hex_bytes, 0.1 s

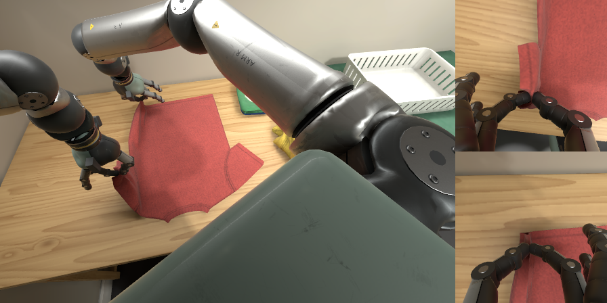R -332 524 571, -9 92 38, 97 -1 26, 0, tips 0 -10 144, 23 77 145, 0 3 144, -23 78 145. L -294 480 238, -2 100 0, 97 2 25, 0, tips 0 9 142, 23 -77 145, 0 -8 143, -23 -78 145. Base. Head -38 57. Camera 594, 0 85 53, 100 0 0

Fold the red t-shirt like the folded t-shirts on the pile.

8088367F5800800800FFF8008008008008008008008008008008008008038777E1800800800FFF800800800800800800800800800800800800800800800800800
